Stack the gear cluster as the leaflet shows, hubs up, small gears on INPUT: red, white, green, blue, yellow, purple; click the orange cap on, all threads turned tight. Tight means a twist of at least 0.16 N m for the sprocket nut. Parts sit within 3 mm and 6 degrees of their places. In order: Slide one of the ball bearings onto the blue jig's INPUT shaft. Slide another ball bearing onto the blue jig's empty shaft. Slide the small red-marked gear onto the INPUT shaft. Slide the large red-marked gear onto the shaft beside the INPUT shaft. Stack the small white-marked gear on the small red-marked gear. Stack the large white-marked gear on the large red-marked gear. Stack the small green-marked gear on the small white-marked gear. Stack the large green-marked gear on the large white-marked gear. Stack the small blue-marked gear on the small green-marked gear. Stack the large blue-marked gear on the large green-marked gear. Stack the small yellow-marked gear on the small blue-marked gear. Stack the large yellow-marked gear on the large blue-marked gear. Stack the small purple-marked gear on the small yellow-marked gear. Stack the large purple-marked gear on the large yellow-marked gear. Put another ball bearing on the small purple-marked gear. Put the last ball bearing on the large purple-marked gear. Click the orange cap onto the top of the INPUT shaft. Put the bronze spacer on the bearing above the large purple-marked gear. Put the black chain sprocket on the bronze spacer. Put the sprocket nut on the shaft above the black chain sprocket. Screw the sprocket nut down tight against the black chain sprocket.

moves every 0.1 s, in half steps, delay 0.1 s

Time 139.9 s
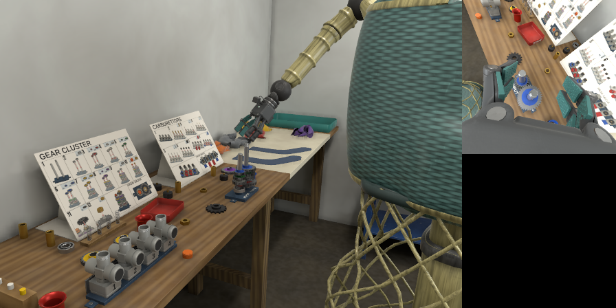C517 R518591621437572472459500591085e635464663

B500500515
B500500526
R496500499 B500500537
R495500497 B500500546
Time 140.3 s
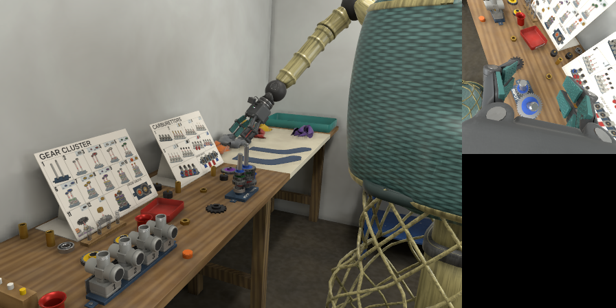C517 R509591613439572467452500588085e623465662

B500500554
R497500496 B500500562
B500500568
B500500573
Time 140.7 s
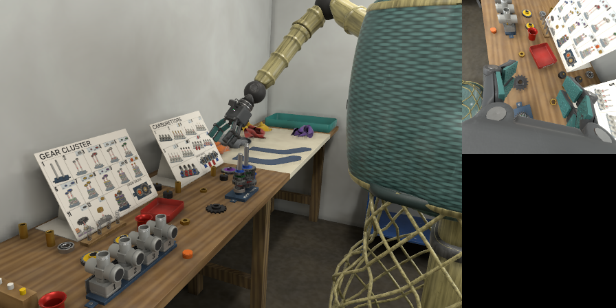C517 R489591588446572457437500578085e592464657

B500500577
B500500580
B500500580
B500500579
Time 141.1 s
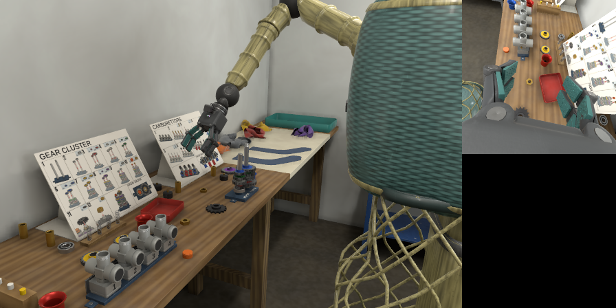C517 R471591551458572445421500561085e554464643

B500500577
B500500573
B500500567
B500500560
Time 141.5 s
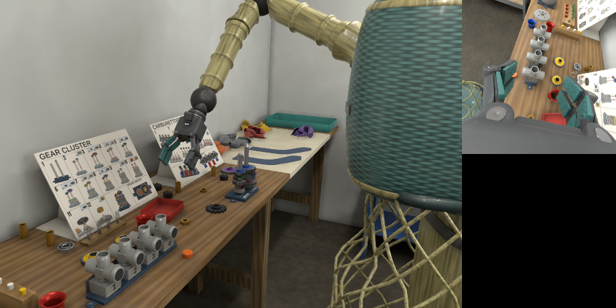C517 R462591514471572437409500542085e523464622

B500500553
B500500544
B500500535
R500498502 B500500524
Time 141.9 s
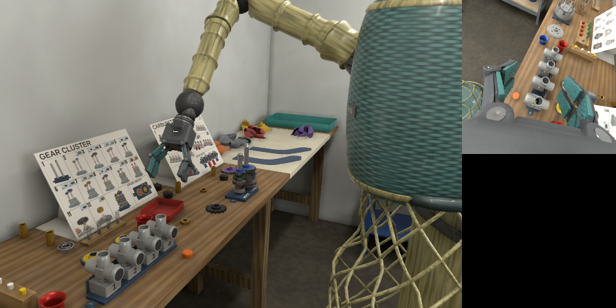C517 R460591491480572434404500529085e506464606

R501498504 B500500513
hold
R503500504
hold
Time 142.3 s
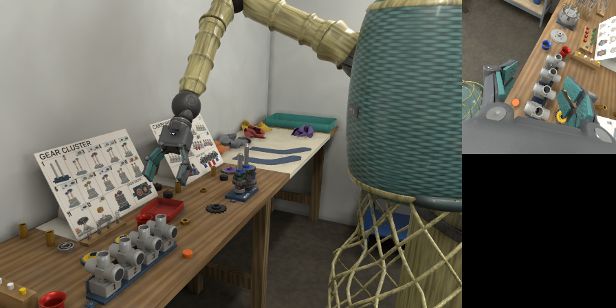C517 R461591487481572433404500527085e504464603

hold
hold
R494506503504502499486
R485512510508506497500
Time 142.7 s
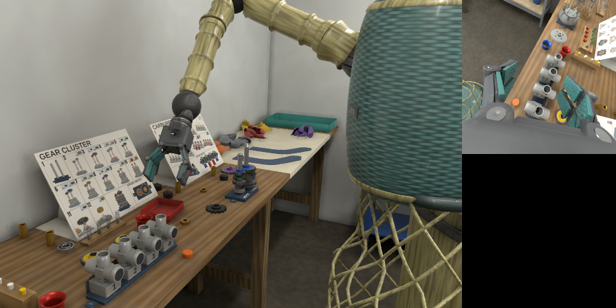C517 R460592488481573434404500527085e504464602

R470524517515512494500
R457534525523516492500
R450542530529520490500
R444544533531522489500
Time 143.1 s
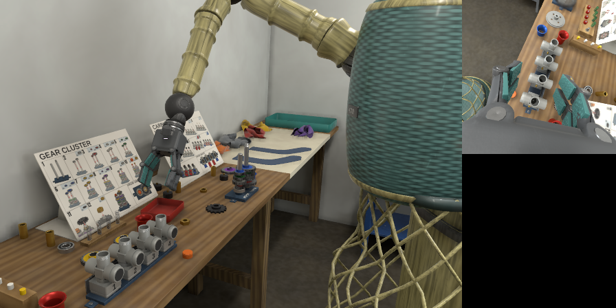C517 R452599493480583447407501538071e500455585

R442544533530522487500
R443546535530522485500
R445546537530522485500
R445546535530522485500
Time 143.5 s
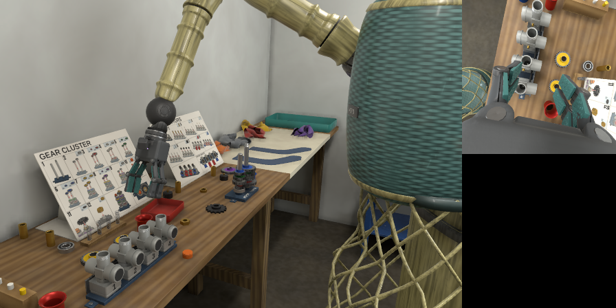C517 R440609501483594469415501552071e496452560

R444544531530522483500
R444546531528522482500
R446556532525522480500
R450566532524522482500
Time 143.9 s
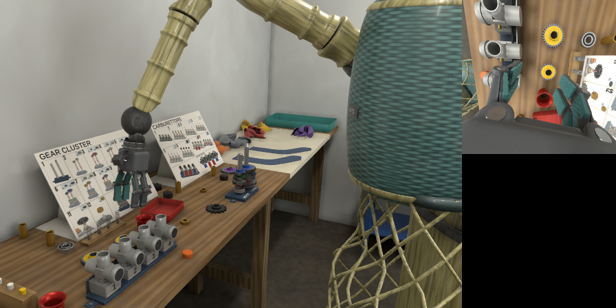C517 R428619508493599490425501566071e491461540

R463578524518516487500
R478586515513510492500
R491578507
R498562502
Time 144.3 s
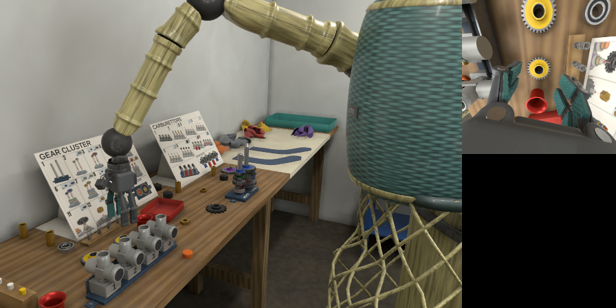C517 R422636512501600500431500572071e485478531

R500540500
R502522500500500500500
R500508500
R502504500
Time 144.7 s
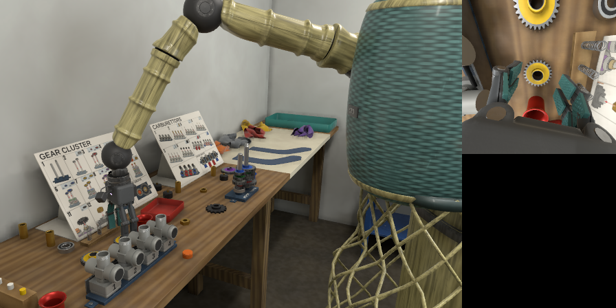C517 R422642512501600500431500572071e484483530

hold
hold
hold
R499508496
R499516494
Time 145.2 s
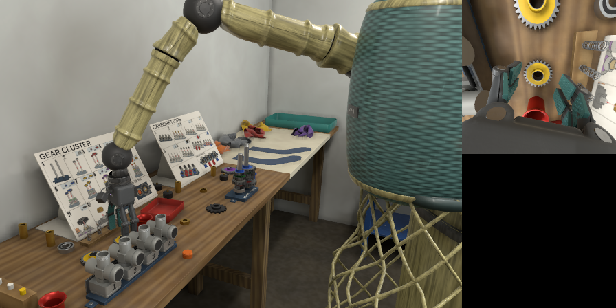C517 R422643512500600500430500572071e484484530

R501528496
R501534496500500502500
R502530498
R502520500
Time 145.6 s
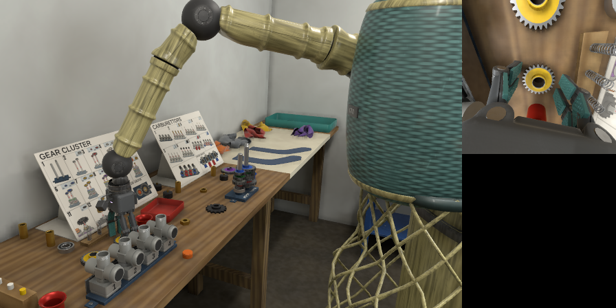C517 R422650511500600500430500572071e483490529

R500510500500498500500
R500504500500496500460
R500502500500498500460
R500500498500502500460
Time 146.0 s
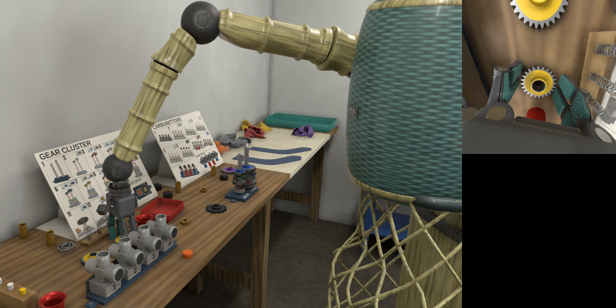C517 R422651511500600500429500571055e482491529

R500504500500504500460
R500502500500502500490
R500502500500500500490
R502502500500500500490
hold
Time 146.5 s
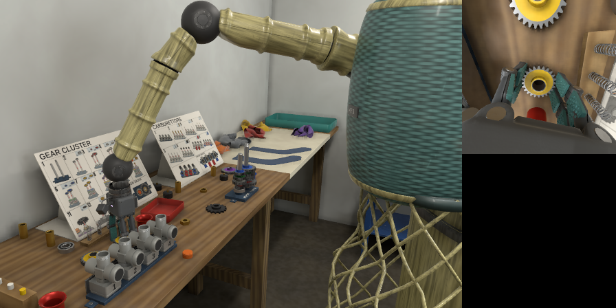C517 R422651511500600500430500572055e482491529

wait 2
R500490500
R502474502
R505446505
R510422511
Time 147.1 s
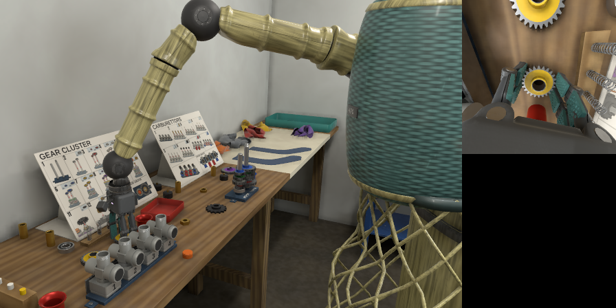C517 R422645511500600500430500572055e483485529

R524418523
R538430537
R553446555
R565458569
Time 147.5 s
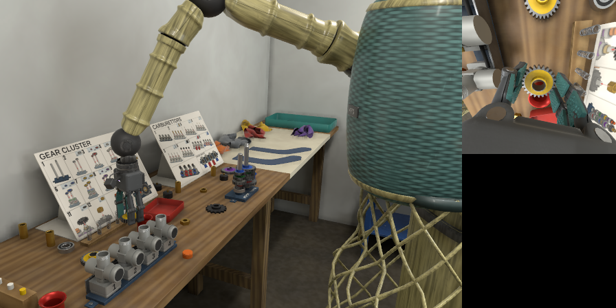C517 R430630519499600500430499572055e488468535

R572464574
R574466574
R574468574
R574468574
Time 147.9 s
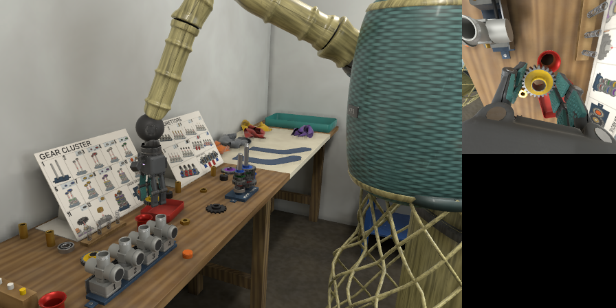C517 R446623535499600500430500572055e493456546

R574468574
R574468576
R574468574
R572468574
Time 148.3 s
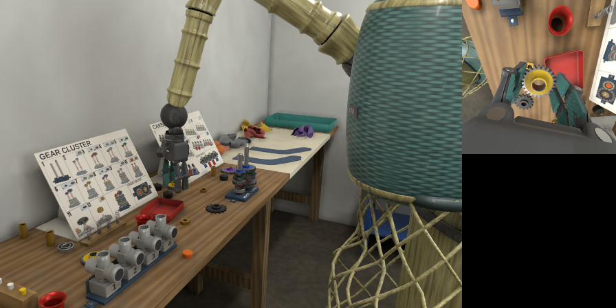C517 R462617551499600500430500572055e500445557

R572468574
R572468572
R574468574
R574468574
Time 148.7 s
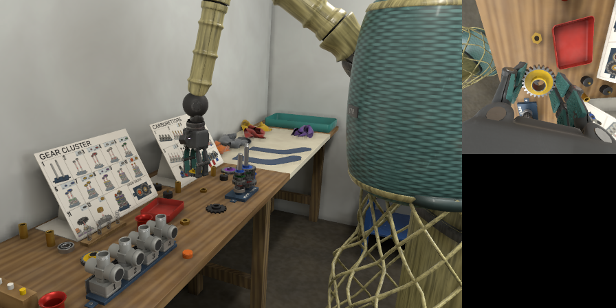C517 R478610567499600499430500572055e509436569

R572468574
R572468572
R569468570
R567470567
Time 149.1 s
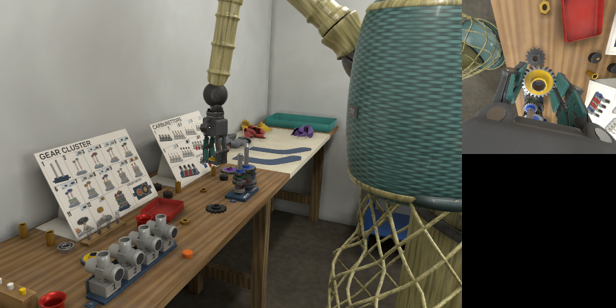C517 R493604583499600499430500572055e519428582

R559474558
R548480549
R536488539
R529496530
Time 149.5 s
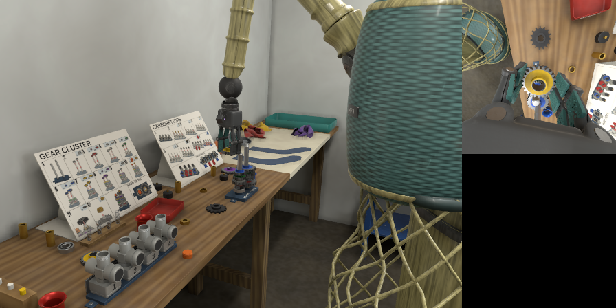C517 R505600594500600499430500572055e528424591

R517504518
R505506507
R500504500
hold
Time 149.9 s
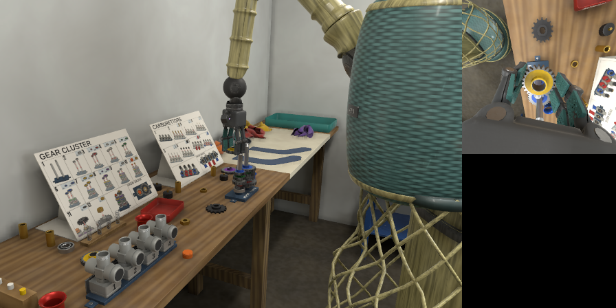C517 R507601597500600500430500572055e528425592

R502500498
hold
hold
hold
hold
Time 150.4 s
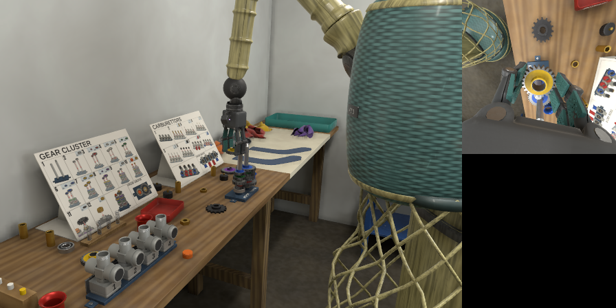C517 R507601597500600500430500572055e528425592

R505496509
R513496520
R521498535
R529502546
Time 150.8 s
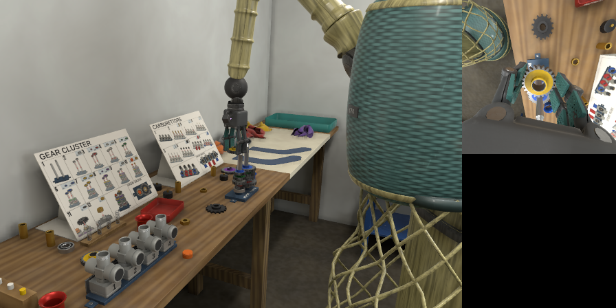C517 R509601601500600500430500572055e530425596

R524508541
R516514526502500500500
R508518511
R502518500
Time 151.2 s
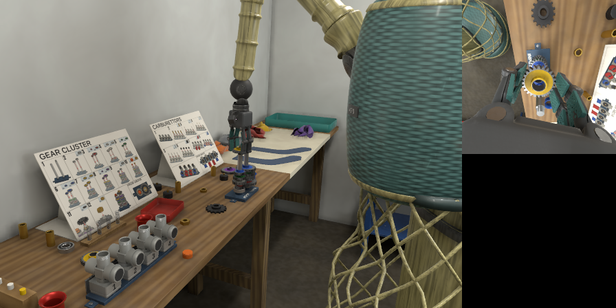C517 R513604608500600500430500572055e530427601

R500524498
R500536500
R500552500
R500560500
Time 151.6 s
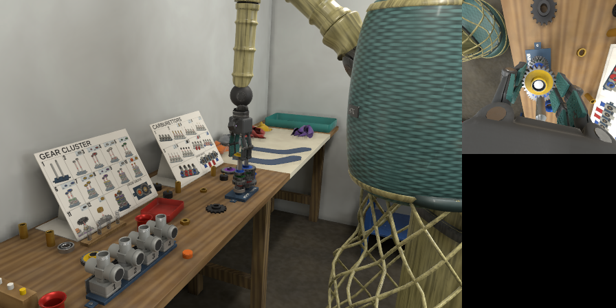C517 R513612608500600500430500572055e523435601

R500548500
R500528500
R500512498
R500506498500500500510
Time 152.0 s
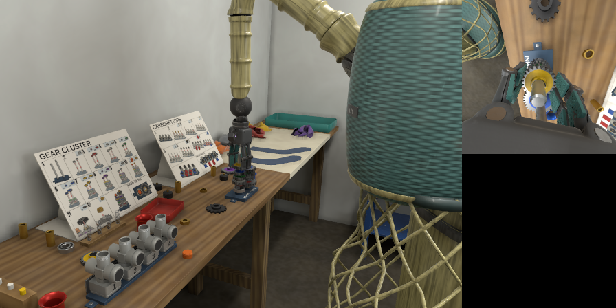C517 R513620608500600500430500572055e517442601

R500502500500500500509
hold
hold
hold
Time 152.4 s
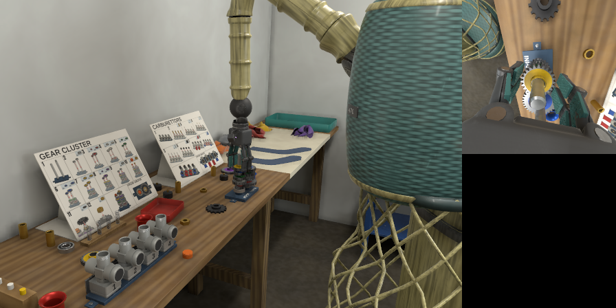C517 R513621608500600500430500572064e516442601

hold
R500500498
hold
hold
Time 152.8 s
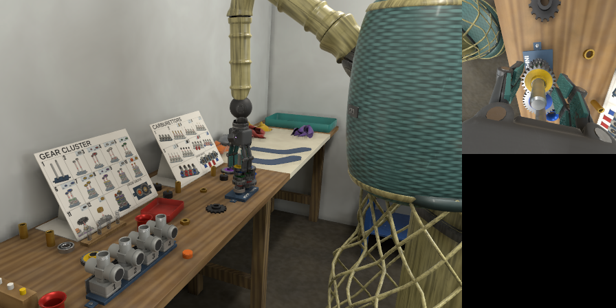C517 R513621608500600500430500572064e516443601

R500484498
R500468498
R497444496
R495428491
R480436475
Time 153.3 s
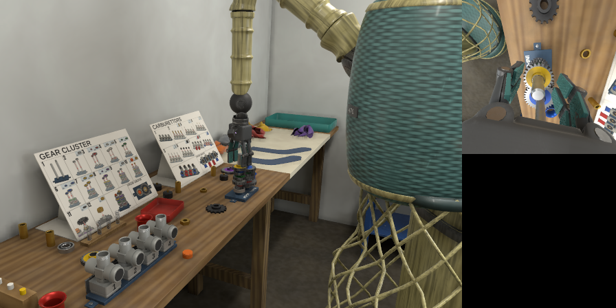C517 R512612607500600500430500572064e525432600

R463458455500500500516
R444484436
R432504421
R429514416
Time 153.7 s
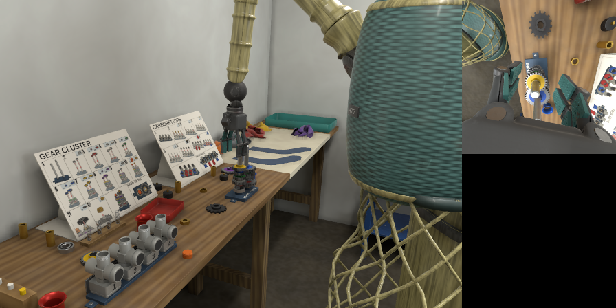C517 R503604596500600500430500572080e522429589

R429514416
R430514413
R428514414
R427516416
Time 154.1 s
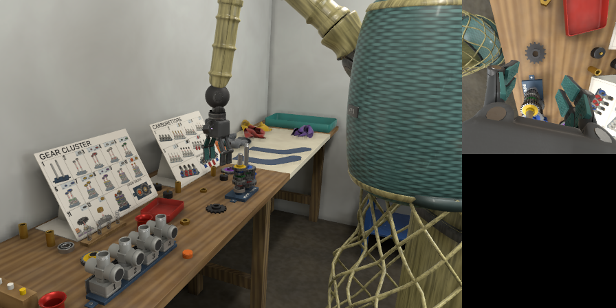C517 R488608578500600501430500572080e512433574

R427516416
R428514414
R428514414
R429514416
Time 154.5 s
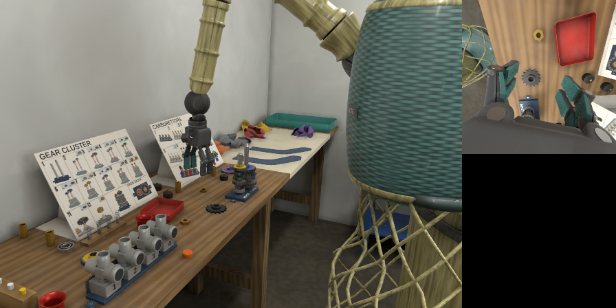C517 R472611559500600501430500572080e505439560

R429514418
R427514418
R429516418
R429516416
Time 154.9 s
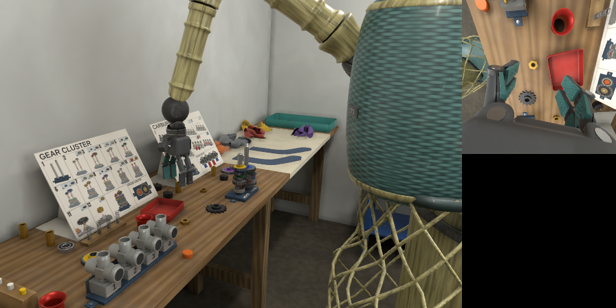C517 R456614542500600501430500572080e499446548

R428514414
R429514416
R429514418
R429514416
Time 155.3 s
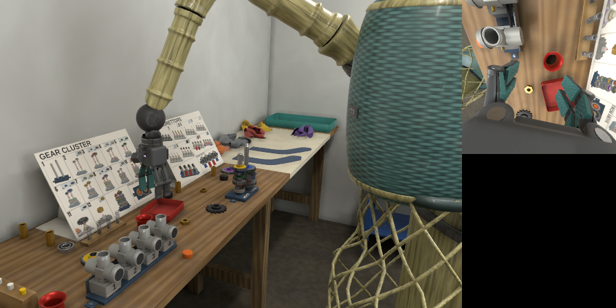C517 R440617523500600501431500572080e494455537

R429514416
R429514416
R429518418
R432530421
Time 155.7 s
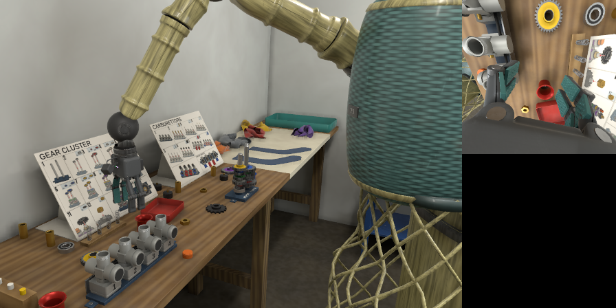C517 R424621505500600501431500572080e490467526

R436544427
R448562439
R461572455
R473568470
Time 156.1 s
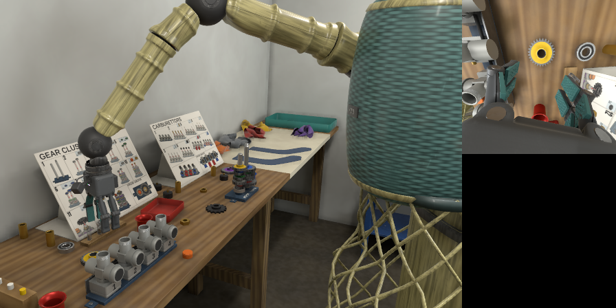C517 R412631490501600501431500572080e486486517

R481554481
R490534489
R495520495
R497508496
